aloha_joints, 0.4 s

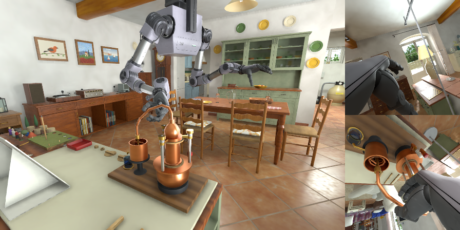R joints -36 17 114 -49 -54 -50, 284 -493 305, 27 -96 -3, 60 19 -78, 24, tips 15 27 124, 22 67 126, 5 67 125, -11 40 66, -27 38 59. L joints -20 6 135 11 -35 12, 457 248 426, 66 -26 -71, -75 -13 -65, 96, tips 15 12 123, 26 -105 124, 5 -106 125, -16 -106 122, -40 -102 103. Torso joints 706. Base. Camera 835 -888 467, -69 68 -25, 70 71 -1
[-0.349, 0.103, 2.352, 0.198, -0.604, 0.205, 1.00, 0.015, 0.012, 0.123, 0.026, -0.105, 0.124, 0.005, -0.106, 0.125, -0.016, -0.106, 0.122, -0.040, -0.102, 0.103, -0.626, 0.296, 1.990, -0.848, -0.948, -0.866, 0.25, 0.015, 0.027, 0.124, 0.022, 0.067, 0.126, 0.005, 0.067, 0.125, -0.011, 0.040, 0.066, -0.027, 0.038, 0.059, 0.706, 0.000, 0.000, 0.000]

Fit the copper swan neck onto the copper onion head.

[-0.349, 0.103, 2.352, 0.199, -0.604, 0.204, 1.00, 0.015, 0.012, 0.123, 0.026, -0.105, 0.124, 0.005, -0.106, 0.125, -0.016, -0.106, 0.122, -0.040, -0.102, 0.103, -0.714, 0.092, 2.118, -0.976, -0.909, -0.966, 0.32, 0.015, 0.024, 0.124, 0.022, 0.069, 0.126, 0.005, 0.070, 0.125, -0.011, 0.040, 0.066, -0.027, 0.038, 0.059, 0.706, 0.000, 0.000, 0.000]
